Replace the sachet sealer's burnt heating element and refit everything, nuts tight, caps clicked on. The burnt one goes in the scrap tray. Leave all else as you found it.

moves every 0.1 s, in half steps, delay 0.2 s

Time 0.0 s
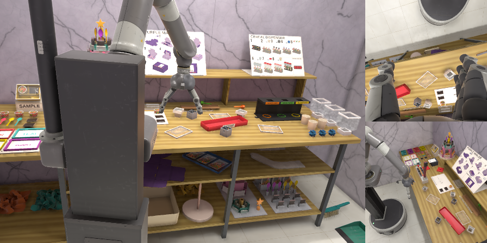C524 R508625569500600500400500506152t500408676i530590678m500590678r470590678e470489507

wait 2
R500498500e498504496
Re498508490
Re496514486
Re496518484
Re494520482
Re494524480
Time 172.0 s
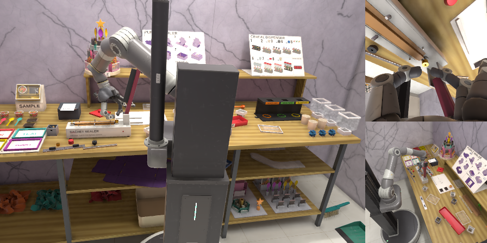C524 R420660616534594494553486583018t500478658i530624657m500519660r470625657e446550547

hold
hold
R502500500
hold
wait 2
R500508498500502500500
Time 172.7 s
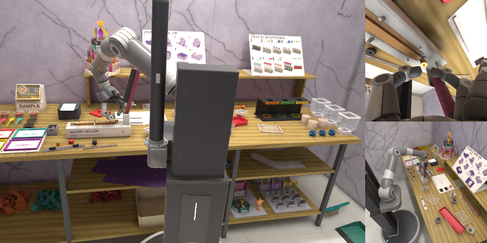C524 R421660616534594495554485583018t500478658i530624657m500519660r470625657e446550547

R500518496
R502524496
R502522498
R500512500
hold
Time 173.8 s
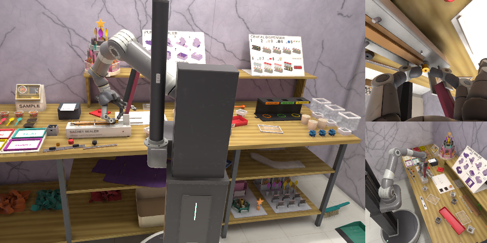C524 R421665615534594495554485583014t500480658i530624657m500517660r470625657e445552547

R504500500500472500500t500503498i500499501m500493497r500499501
R502500500500454498500t500510493i500494505m500483489r500496504
R500500498500446498500t500518489i500493506m500474481r500493506
R502500498500448500500t500520487i500492506m500471478r500492507
R502500500500468502500t500521487i500492506m500469477r500492506
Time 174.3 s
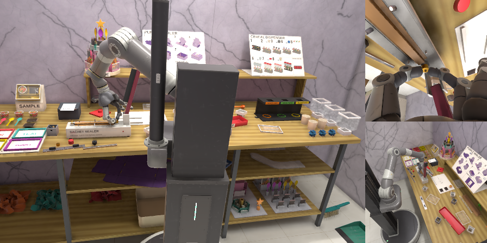C524 R420665615534594506524485596011t500480658i530620661m500515661r470621660e446548543

R502500500500490500500i500492506r500492506
Ri500492505r500492506
Ri500492505r500492505
R502500500502494500500t500519488i500492505m500471479r500495503
R502500500502460500500t500517490i500492505m500474482
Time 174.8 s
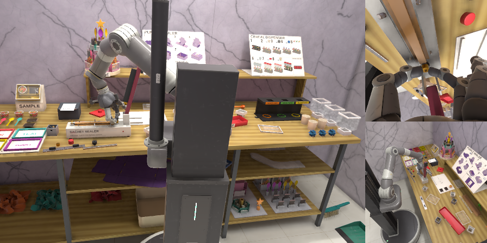C524 R420665615533594510510486598011t500481658i530608669m500515661r470609670e447546542

R502500498500422500500t500515491i500492504m500477484r500496502
R504500498500406500500t500514492i500494503m500479486r500495503
R504500498500404500500t500513493i500495502m500480487r500495503
R504500498500404500500t500512493i500496502m500481488r500496502
R504500500500412500500t500511494m500482489r500498501
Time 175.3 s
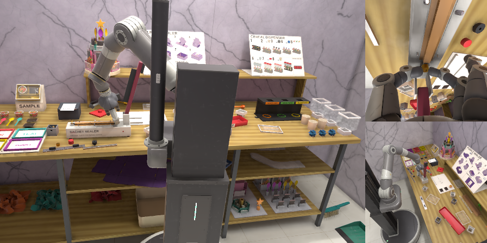C524 R420665615518594529445485582011t500481658i530597675m500515661r470602674e456535539

R502500500500446500500r500499500
R500500500500482500500m500483489r500498500
hold
Rm500483490r500496501
Rt500508496m500487493r500498501
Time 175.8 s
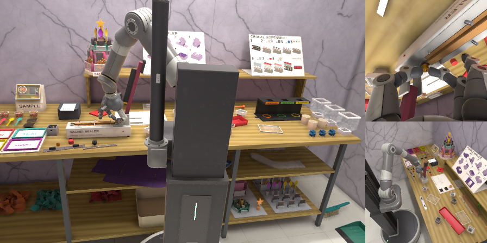C524 R420665614504594534416485552011t500481658i530595677m500515661r470598675e463529540

R500500500500500500500t500503499m500495498r500501500
R498500500500506500500t500499500m500501500
R498502500500544500500t500498500m500502500
R498502502500584500500t500496500m500504500e446542480
R496500504500600500500t500498500i500506497m500505500r500505497
R498500504500604500500i500514493m500503499r500512493
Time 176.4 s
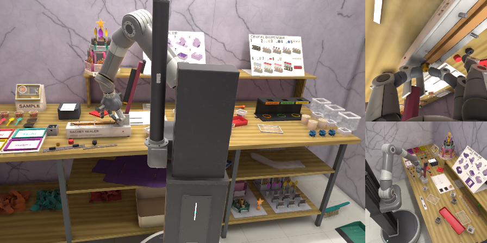C524 R420665614512594532431485570013t500480659i530594677m500516661r470598675e461531539

R502500504500604500500t500501499i500518490m500501499r500516490
R502500504500602500500i500516490r500518488
R502500504500602500500i500513491r500514490
R502500504498594500500i500511491r500509493
R502500502498558500500i500508493r500505496
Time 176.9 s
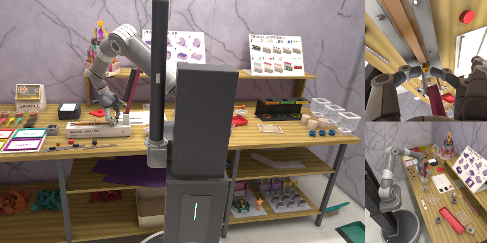C524 R420665615534594504532485593017t500479658i530616664m500519660r470619662e446549543

Rr500503497
hold
Rr500501499
R502500502t500504500i500501499m500495500
R502500500500498500500t500505500
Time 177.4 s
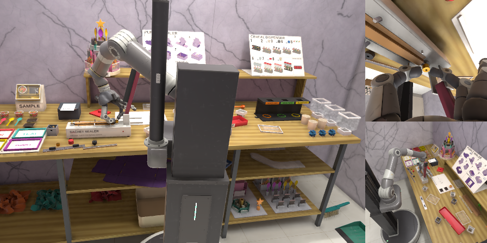C524 R420665615534594494555485582017t500479658i530624657m500519660r470624657e445552547

R500500500500496500500m500495500
R500500500500494500500t500499500m500498500
R502500500500486500500t500502498i500498502m500494496r500498502
R500500498500452500500t500505496i500493506m500489493r500494505
R500500498500416500500t500509495i500493506m500485491r500493506
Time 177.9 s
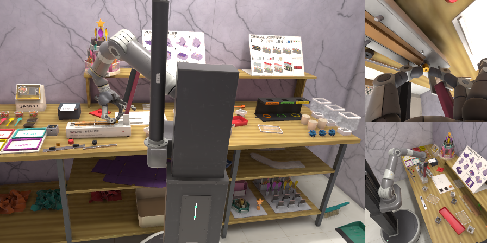C524 R421665615534594496552485584011t500481658i530625657m500515661r470624657e445552547

R500500496500402500500i500492506r500492506e520454460
R500500496500400500500i500492506r500492506
R500500496502402500500i500492506r500492506
R500500496500402500500i500492505r500492505
R500500496500400500500i500492505r500492505
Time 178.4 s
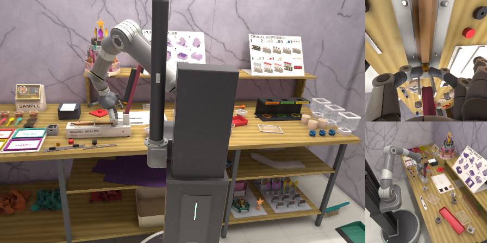C524 R420665615524594525464485592011t500481658i530612667m500515661r470613666e452538538

R500500496500408500500i500492505r500492505
R498500496500446500500i500492505r500492505
R498500498500482500500i500492504r500492504
hold
Rr500495502
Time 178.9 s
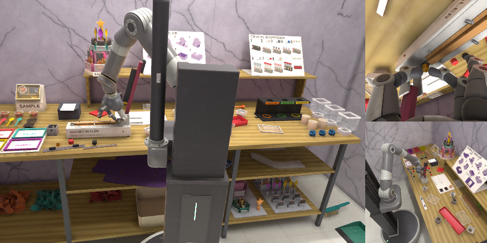C524 R420665615504594534416485551011t500481658i530601674m500515661r470602673e462529540

Rt500507497i500498501m500488494
Rt500502499i500501500m500496498r500501500
R498500498500510500500t500499500m500501500r500503499
R496500500500546500500t500498500m500503500r500502499
R496500502500586500500t500497500m500503500
R497500506500604500500t500498500i500505497m500503500r500505497
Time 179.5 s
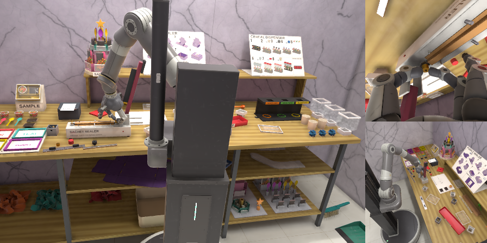C524 R420665614507594534419485557012t500481658i530598675m500516661r470598675e462529539

R499500506500606500500i500515491r500515491
R501500506500604500500i500516490m500501499r500516490
R501500506500602500500i500516489m500500499r500515490
R502500504500602500500i500513490r500511492
R502500504500596500500r500509493
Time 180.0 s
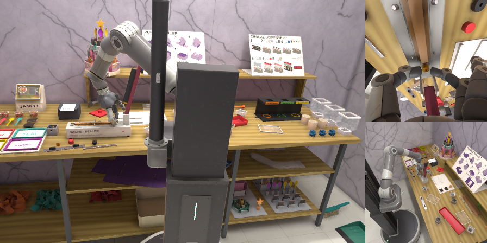C524 R420665615532594513503485599017t500479658i530613667m500519660r470613666e449543540

R502502502500558500500t500501500i500505495r500506495e488530521
hold
R500498498i500502498
Rr500501499
hold
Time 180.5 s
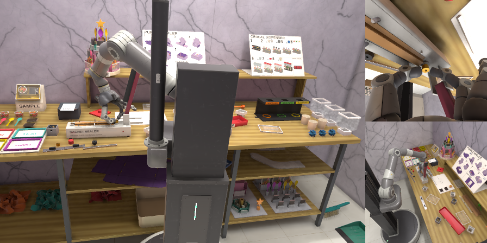C524 R421665615534594495555485582016t500479658i530624657m500519660r470624658e444552546

hold
Rt500505500m500495500
R500500500500496500500
R500500500500494500500m500495500
R500500500500486500500t500500499m500499499
R502500500500452500500t500503498i500497503m500493496r500497503
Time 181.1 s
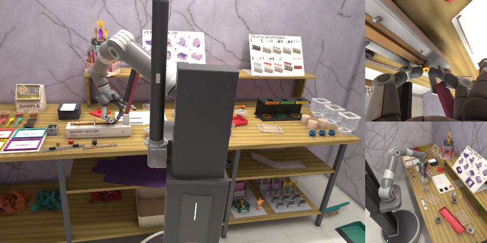C524 R420665615534594495553485583011t500482658i530625656m500516661r470624657e444552546

R502500498500416500500t500506496i500494505m500488493r500493505
R502500496500402500500t500509495i500493506m500486492r500493506
R502500496500400500500i500492506r500492506
R502500496500400500500t500510495i500492506r500492506
R502500496500400500500i500492506r500492505
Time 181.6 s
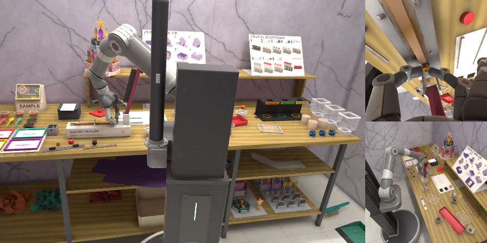C524 R420665615531594514502485599011t500481658i530620661m500515660r470619662e448544540

R504500498500402500500i500492505r500492505
R504500498500408500500i500492505r500492505
R500500498500444500500i500492505r500492505
R500500500500482500500i500492505r500492505
Ri500492504r500491504
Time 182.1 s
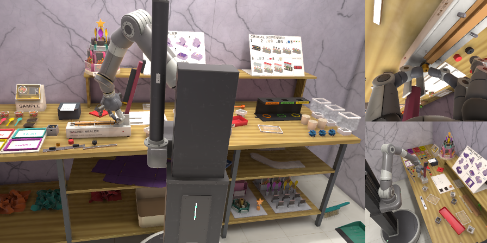C524 R420665614505594534417485554010t500481658i530606670m500515660r470606671e463529540

hold
Rt500507496m500489495r500497501
Rt500502499i500502499m500496499r500503499
R498502502500508500500t500499500i500504498m500501500r500505498
R498502502500544500500t500498500m500503500
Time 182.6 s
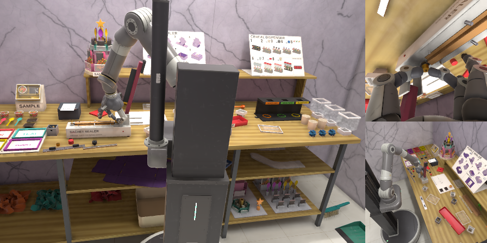C524 R420665614504594534416485552010t500481658i530597675m500515660r470596675e463529540

R498502504500584500500t500497500m500504500
R496502504500602500500i500505498r500505497e439556487
R498500504500604500500t500499500i500513493r500513492
R502500504500602500500i500516490r500518488
R502500504500602500500i500512491r500517489
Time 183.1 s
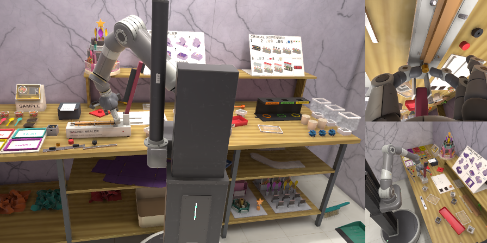C524 R420665615526594522474485595016t500478658i530607670m500518660r470605671e451540538

R502500504498602500500i500507494r500511492
R502500504498594500500t500501499i500508493r500506495
R502500502498558500500i500510491r500503497
R502500500500518500500i500509492
Ri500505496
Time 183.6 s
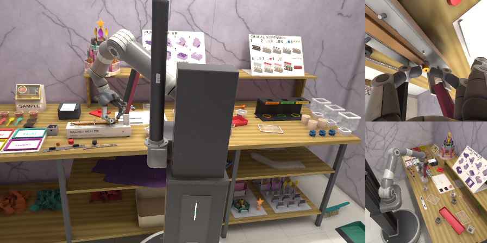C524 R420665615534594495555485582016t500479658i530620661m500518660r470623658e444552546

Ri500504496
Ri500502498
R502500500
Rt500505500m500495500
R502500500500498500500
R500500500500494500500m500495500
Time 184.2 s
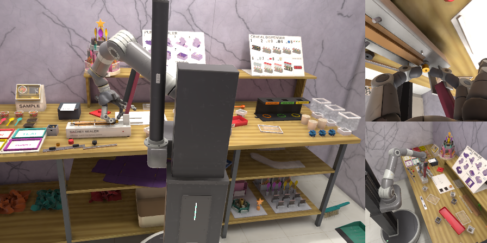C524 R421665615534594495555485582016t500479658i530625657m500518660r470624657e444552546

R502500500500492500500t500500499i500499501m500498498
R502500500500470500500t500504497i500495504m500492495r500496504
R500500498500432500500t500507496i500493506m500487493r500493506
R500500496500408500500t500509495i500493506m500487492r500492506
R500500496500402500500i500492506m500486493r500492506
